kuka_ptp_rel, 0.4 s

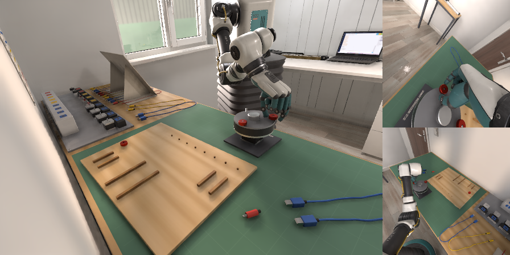R joints 42 6 87 24 -95 -27, 605 -211 106, 0 -1 -100, 83 55 0, 18, tips 14 24 124, 15 70 126, 6 43 74, -10 40 66, -21 39 60. Torso joints 353. Base. Camera 1103 -545 387, -87 13 -48, 19 98 -9

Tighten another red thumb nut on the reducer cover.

PTP_REL {A1 13.25, A2 2.64, A3 -22.88, A4 16.15, A5 -11.97, A6 -37.83}
GRIP(17.3)
